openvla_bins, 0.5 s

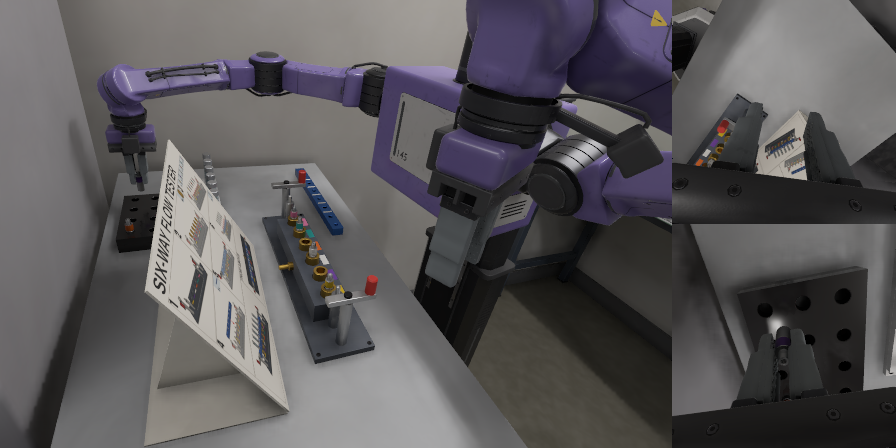R -471 -112 910, -11 84 52, 93 -9 35, 15. L 113 31 359, -10 84 53, -66 34 -67, 41. Base. Camera 534, 10 -84 -53

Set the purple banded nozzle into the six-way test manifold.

220 127 96 128 128 128 0 128 128 128 128 128 128 110 128 128 128
